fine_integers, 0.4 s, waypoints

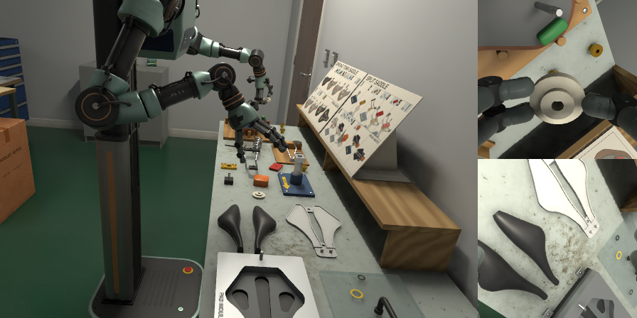R 379 -300 208, 55 -11 -83, 68 -51 52, 126, tips 0 -75 146, 12 74 147, -12 74 147. L 467 567 165, 34 26 -91, 51 76 41, 36, tips 0 28 129, 12 -26 131, -12 -26 131. Base. Camera 281 -1225 557, 4 93 -38, 100 0 9
37941,-29985,20776,23616,12873,6405,12610,0,-7490,14558,1152,7366,14673,-1151,7366,14673,46661,56660,16524,8642,27123,5224,3612,0,2758,12906,1152,-2552,13059,-1151,-2576,13053,0,0,0

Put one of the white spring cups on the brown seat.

37966,-29982,20776,23609,12869,6394,12610,0,-7487,14560,1151,7360,14675,-1152,7360,14675,43412,60869,15983,7895,29813,1224,2148,0,2497,12797,1151,-2282,12993,-1152,-2310,12988,-2,3,1
